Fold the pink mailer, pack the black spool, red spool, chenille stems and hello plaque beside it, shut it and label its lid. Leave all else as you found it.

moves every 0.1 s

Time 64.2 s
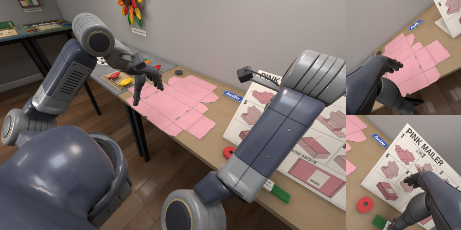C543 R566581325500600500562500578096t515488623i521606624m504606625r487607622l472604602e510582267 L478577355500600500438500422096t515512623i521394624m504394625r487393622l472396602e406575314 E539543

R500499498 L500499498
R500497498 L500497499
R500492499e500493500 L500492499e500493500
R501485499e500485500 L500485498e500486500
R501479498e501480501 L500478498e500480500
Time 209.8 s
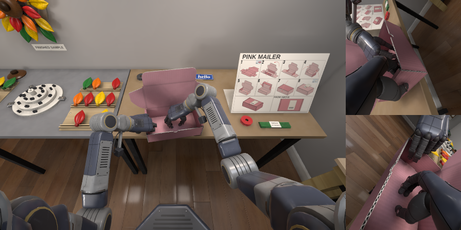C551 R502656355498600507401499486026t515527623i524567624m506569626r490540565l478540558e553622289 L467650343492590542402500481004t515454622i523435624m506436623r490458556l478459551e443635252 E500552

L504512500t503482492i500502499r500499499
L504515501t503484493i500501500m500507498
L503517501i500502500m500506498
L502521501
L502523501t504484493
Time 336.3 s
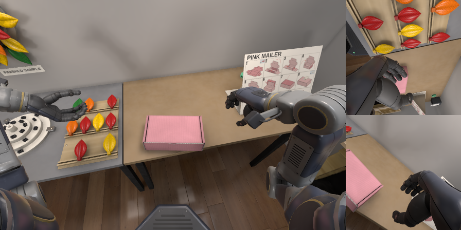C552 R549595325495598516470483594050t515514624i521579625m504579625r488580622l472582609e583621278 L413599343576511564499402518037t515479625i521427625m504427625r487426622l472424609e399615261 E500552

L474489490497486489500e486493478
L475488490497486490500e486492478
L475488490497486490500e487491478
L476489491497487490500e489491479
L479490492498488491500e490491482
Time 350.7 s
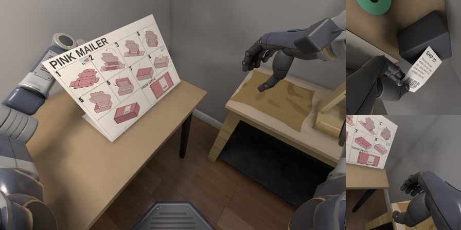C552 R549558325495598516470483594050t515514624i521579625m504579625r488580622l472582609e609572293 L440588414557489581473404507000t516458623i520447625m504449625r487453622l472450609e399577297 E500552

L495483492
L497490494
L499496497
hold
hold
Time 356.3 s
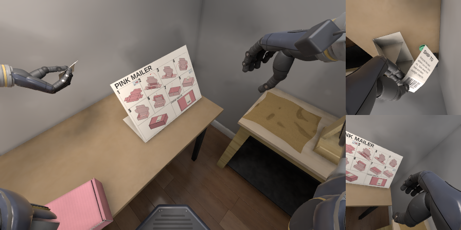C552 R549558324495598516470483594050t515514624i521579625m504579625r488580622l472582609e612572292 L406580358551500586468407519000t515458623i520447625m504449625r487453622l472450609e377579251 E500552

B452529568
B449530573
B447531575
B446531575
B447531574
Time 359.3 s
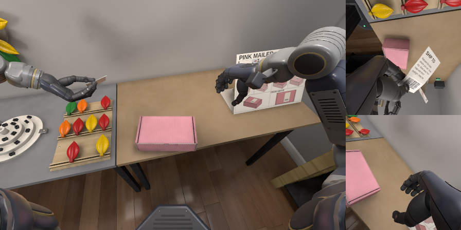C552 R542589338498600504444495583050t515514624i521579625m504579625r488580622l472582609e612586284 L429589353583505555480410538000t515458623i520447625m505449625r487453622l472450609e377580259 E500552

R490544516496488497500e488523501 L529511493497517500500
R489544514496487497500e484524504 L530511493497517500500
R487545512496486496500 L530511493497517501500
R486545510496486495500 L529512493497517501500
R486542507496486495500 L530512493497517500500
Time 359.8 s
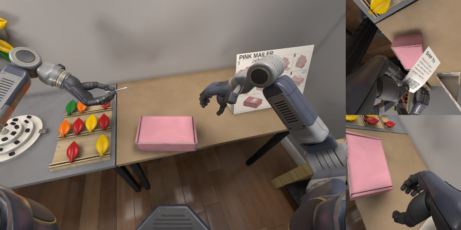C552 R535614345506600495425507565050t515514624i521579625m504579625r488580622l472582609e604597285 L445596349596508525495412548000t515458623i520447625m505449625r487453622l472450609e382580272 E500552

R487537505496487496500 L531512493497517500500
R490529503497490497500 L534513492497517500500e516500527
R493521502498493498500 L538514491497516500500e518501527
R497511500499496499500 L542516490497514500500e520504526
R499503499 L544517490498512500500e520506523
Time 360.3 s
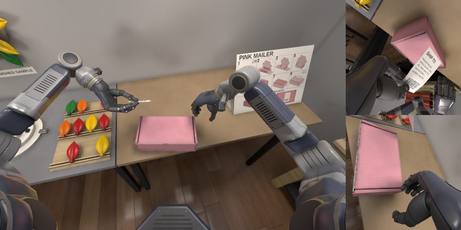C552 R531627347512599492416514553050t515514624i521579625m504579625r488580622l472582609e599601288 L466604344600508495510415552000t515458623i520447625m505449625r487453622l472450609e390582286 E500552

L545518489499508500500
L545518489499505501500
L542516490
L538515490500501500500
L530512492t500484494i500509496e511507506
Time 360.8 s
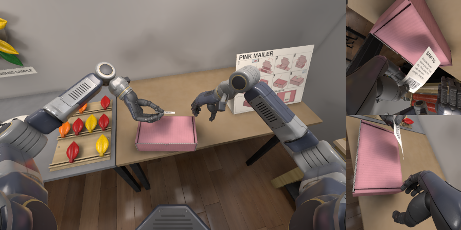C552 R531627347511599492416514553050t515514624i521579625m504579625r488580622l472582609e599601288 L487613339599509488514416552000t515458623i520447625m505449625r487453622l472450609e399588293 E500552

L522508494e508503505
L511504496
L503501498
hold
hold
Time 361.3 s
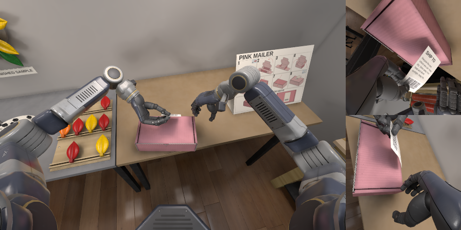C552 R531627347511599492416514553050t515514624i521579625m504579625r488580622l472582609e599601288 L493615338599509488514416552000t515458624i521447625m505449625r487453622l472450609e402589294 E500552

hold
hold
R499499500
hold
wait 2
L500506498
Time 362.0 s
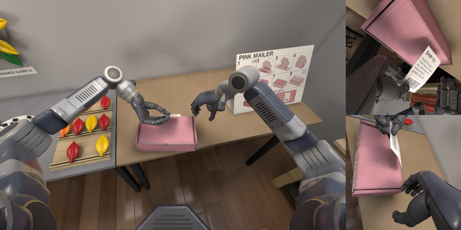C552 R531627347511599492416514553050t515514624i521579625m504579625r488580622l472582609e599600288 L493615338599509488514416552000t515458624i521447625m505449625r487453622l472450609e401589294 E500552

L499513497500500501500
L499513498
R498500499 L499510498
R488501499500499500500 L500510496
R475502499499498501500e489496514 L500510495
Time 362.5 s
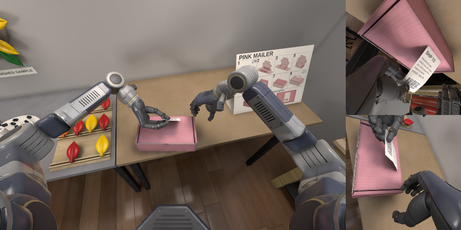C552 R529627347511599492416514553050t515514624i521579625m504579625r488580622l472582609e598601289 L493622337599509488514416552000t515458624i521447625m505449625r487453622l472450609e402592293 E500552

R466502499498498501500 L500510494
R463503499497498501500 L500510492
R464505499 L500510492
R467507498499499501500 L500509493
R471510496 L500509494
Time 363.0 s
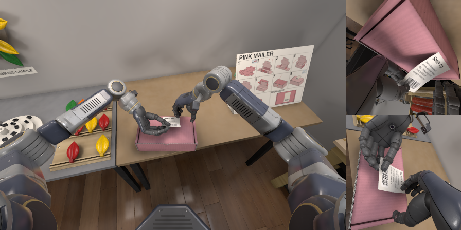C552 R510630346510599488414515549050t515514624i521579625m504579625r488580622l472582609e588600298 L493628334599509488514416553000t515458624i521447625m505449625r487453622l472450609e402596290 E500552

R477512495 L500508495
R486513496e493504502 L500505496
R494513498e498503499 Lt500484494i499508497m499508496e499498501
R499512499
R500510499
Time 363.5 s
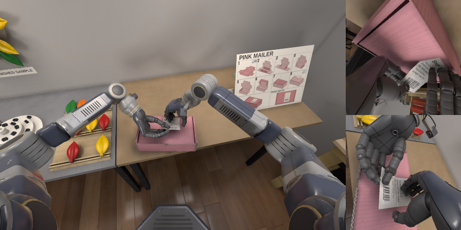C552 R503636345509599488414514549050t515514624i521579625m504578625r488580622l472582609e584602299 L493630333599509488514416552000t515458624i521447625m503449625r487453622l472450609e401596289 E500552

R501507499 Li500510496m501506497
R502506499
Rm500504502
hold
Ri500502501m499505502 Lt499489495i499507497m501505497
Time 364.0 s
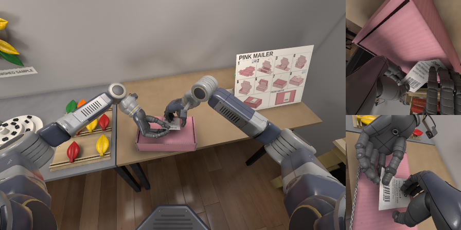C552 R502637346508599490414512549048t515514624i521578625m504576624r488580622l472582609e584603299 L493630333599509488514416552000t516458624i522447625m503449625r487453622l472450609e401596290 E500552

Rm499506502 Lt500496499i499502499m500502499
Ri501503501 Lt500501500i500499500m500499500r500499500l500499500
Rm499507503 Lt500502500i500498500m500498500r500497500l500497500
Ri501504501 Lt500503500i500497500m500497500r500496500l500496500
Rm499508503 Lt500504500i500496500m500496500r500495500l500495500
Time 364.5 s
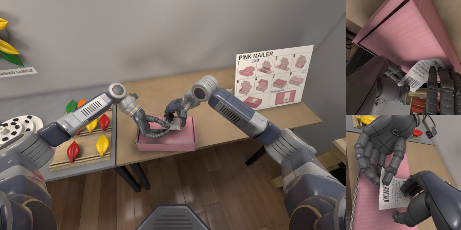C552 R502637346508599490414512549048t515514624i521578626m504577625r488580622l472582609e584603299 L493630333599509488514416552000t516460624i522444625m503447625r487450622l472447609e401596290 E500552

Lt499510500i500489500m500488500r500485500l500485500
Rm499508502 Lt499509500i500488500r500485500l500487500
Ri501504500m499509502 Lt499507500i499489499r500489500
Lm501498500
Rm499509502 Lt500502500i499498499m501500500
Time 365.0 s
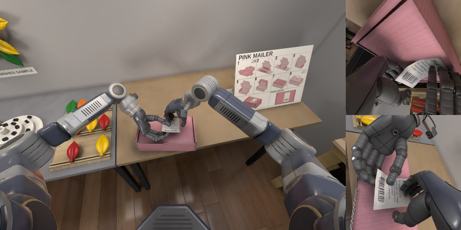C552 R502637346508599490414512549049t515514624i521579626m504578625r488580622l472582609e584603299 L493630333599509488514416552022t515470624i521430625m503435625r487435622l472433609e401596290 E500552

Ri501504500m499510503 Li499500500
Li500505501
hold
Rm499511503 L500499499
Ri500503500 L500499493i500502500
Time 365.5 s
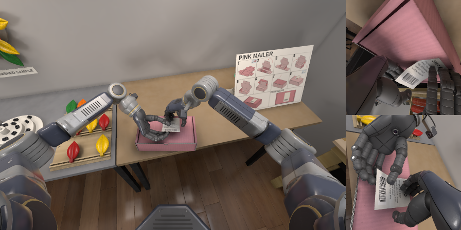C552 R502637346508599490414512549050t515514624i522580626m504578625r488580622l472582609e584603299 L493630333599509488514416552021t515471624i521434625m504435625r487434622l472433609e401596290 E500552

L500499486
Rm499512503 L500499482
L500499482
Rm500513503 L500500481501499500500
Ri499502500 L500501479503497501500
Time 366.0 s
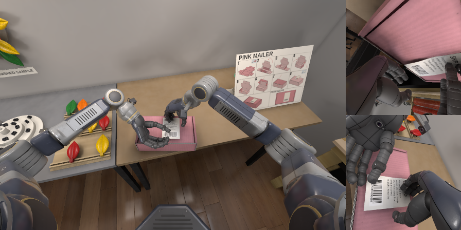C552 R502637346508599490414512549050t515514624i521581625m504578625r488580622l472582609e584603299 L493630325599509488514416552021t515471624i521435625m504435625r487434622l472433609e397599283 E500552

L501503475506493501500e484505473
Ri499501500m500514503 L501505474509490502500
L501507474511488503500
Ri500500499 L502509477512488503500
Ri500499500m500515503 L504515486514489502500
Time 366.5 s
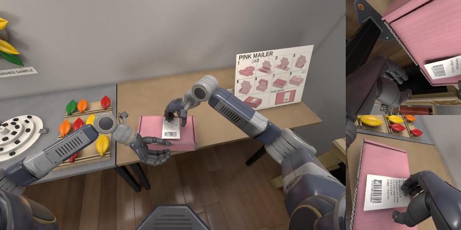C552 R503637346508599490414512549051t515514624i521581625m504578625r488580622l472582609e584602299 L494633311599514510509408538021t515471624i521435625m504435625r487434622l472433609e389603265 E500552

L504521495515491502500
Ri500499500 L504524501514494503500
Ri500499500m499515503 L503524506512496503500
L502517510507497502500
Rm499516503 L501508513
